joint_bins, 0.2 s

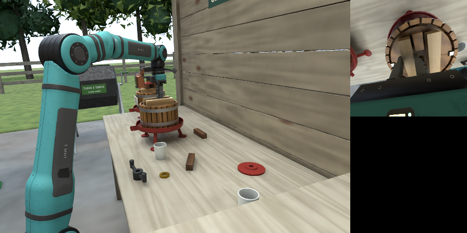R joints -24 12 83 0 84 -136, 723 292 235, 0 0 -100, -34 -94 0, 27. Camera 2 -716 457, 61 75 -26, 77 -64 -5

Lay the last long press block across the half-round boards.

128 128 128 128 128 128 121
